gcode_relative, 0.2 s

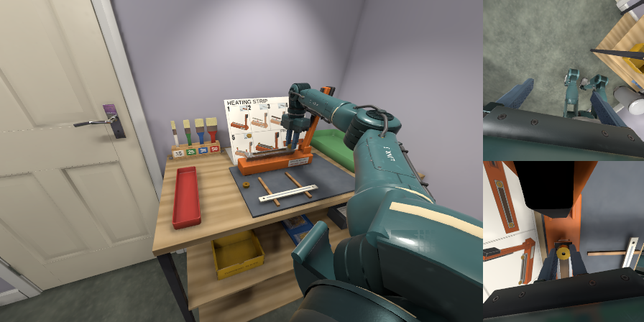R 425 -646 104, 0 0 -100, -97 23 0, 23. L 309 279 220, 0 0 -100, 0 -100 0, 110. Base. Head -42 29. Camera 96 -61 383, 65 -58 -49, -67 -74 0

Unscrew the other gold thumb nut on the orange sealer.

T1 G91 G1 X-1.2 Y-0.1 Z0.1 A-0.2 B0.1 C24.9 S17.5
